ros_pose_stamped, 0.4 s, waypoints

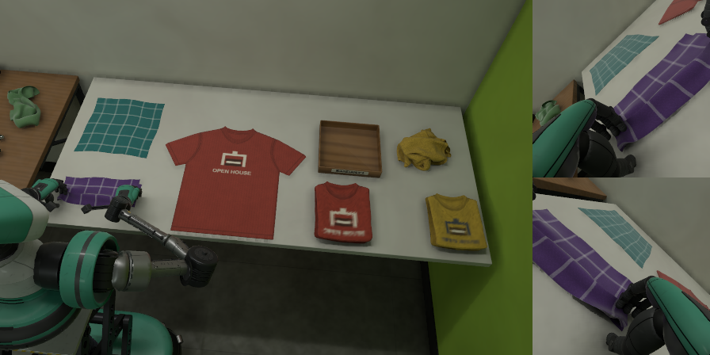R 439 -116 818, 14 2 -99, 98 17 14, 38, tips 15 20 124, 22 73 125, 4 73 125, -13 73 121, -28 75 109. L 434 132 820, 14 -3 -99, -98 16 -15, 37, tips 15 -21 124, 21 -73 125, 5 -73 125, -13 -73 121, -28 -75 109. Base. Camera -387 -666 2262, 57 4 -82, 10 -99 2
right_pose: {position: {x: 0.4387, y: -0.1161, z: 0.8184}, orientation: {x: 0.644, y: 0.762, z: 0.052, w: 0.045}}
right_gripper: {position: 0.0375}
right_thumb: {thumb_x: 0.0150, thumb_y: 0.0202, thumb_z: 0.1240}
right_index: {index_x: 0.0215, index_y: 0.0727, index_z: 0.1251}
right_middle: {middle_x: 0.0042, middle_y: 0.0728, middle_z: 0.1250}
right_ring: {ring_x: -0.0125, ring_y: 0.0727, ring_z: 0.1214}
right_little: {little_x: -0.0279, little_y: 0.0748, little_z: 0.1089}
left_pose: {position: {x: 0.4339, y: 0.1324, z: 0.8195}, orientation: {x: -0.646, y: 0.760, z: -0.057, w: 0.047}}
left_gripper: {position: 0.0368}
left_thumb: {thumb_x: 0.0149, thumb_y: -0.0209, thumb_z: 0.1241}
left_index: {index_x: 0.0207, index_y: -0.0726, index_z: 0.1254}
left_middle: {middle_x: 0.0046, middle_y: -0.0728, middle_z: 0.1249}
left_ring: {ring_x: -0.0127, ring_y: -0.0730, ring_z: 0.1214}
left_little: {little_x: -0.0278, little_y: -0.0746, little_z: 0.1093}
base: {forward: 0.0000, left: 0.0000, turn_left: 0.000}

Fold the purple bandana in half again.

right_pose: {position: {x: 0.4377, y: -0.1163, z: 0.8282}, orientation: {x: 0.643, y: 0.762, z: 0.053, w: 0.046}}
right_gripper: {position: 0.0385}
right_thumb: {thumb_x: 0.0150, thumb_y: 0.0195, thumb_z: 0.1241}
right_index: {index_x: 0.0216, index_y: 0.0727, index_z: 0.1251}
right_middle: {middle_x: 0.0042, middle_y: 0.0729, middle_z: 0.1250}
right_ring: {ring_x: -0.0126, ring_y: 0.0725, ring_z: 0.1212}
right_little: {little_x: -0.0279, little_y: 0.0749, little_z: 0.1089}
left_pose: {position: {x: 0.4334, y: 0.1330, z: 0.8302}, orientation: {x: -0.645, y: 0.760, z: -0.057, w: 0.047}}
left_gripper: {position: 0.0366}
left_thumb: {thumb_x: 0.0150, thumb_y: -0.0205, thumb_z: 0.1242}
left_index: {index_x: 0.0207, index_y: -0.0724, index_z: 0.1254}
left_middle: {middle_x: 0.0046, middle_y: -0.0729, middle_z: 0.1249}
left_ring: {ring_x: -0.0126, ring_y: -0.0729, ring_z: 0.1211}
left_little: {little_x: -0.0281, little_y: -0.0745, little_z: 0.1090}
base: {forward: 0.0001, left: 0.0003, turn_left: 0.000}
